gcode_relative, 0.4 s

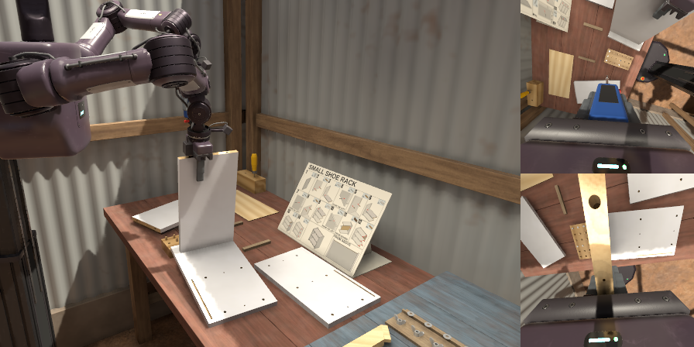R 437 27 335, -4 15 -99, 24 -96 -15, 16. L 443 271 512, 0 0 -100, -85 -52 0, 42. Base. Camera 347 -1115 711, 23 92 -31, 97 -24 1

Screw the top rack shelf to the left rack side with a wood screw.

T1 G91 G1 X30.4 Y-22.1 Z43.2 A10.3 B2.5 C-7.2 S0.0
T2 G91 G1 X0.3 Y0.8 Z-0.3 A0.0 B0.0 C0.0 S31.8
